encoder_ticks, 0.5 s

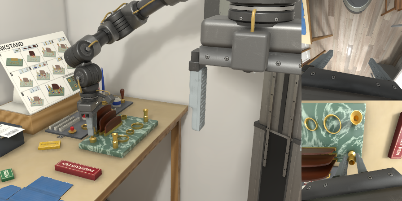R joints 33 56 -55 89 -73 -28 154, 407 -446 868, 0 0 -100, 70 71 0, 25. L joints 121 40 -127 85 -76 25 161, 569 395 1233, 0 0 -100, -50 87 -1, 110. Torso joints 921. Base. Camera 858 633 1398, -52 -79 -34, -83 55 -1
2424,2683,1421,3064,1218,1732,3803,25,3424,2498,607,3018,1183,2329,3879,110,921,0,0,2048

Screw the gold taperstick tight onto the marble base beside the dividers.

2420,2682,1427,3064,1218,1728,3845,35,3424,2498,607,3018,1183,2329,3879,110,921,0,0,2048
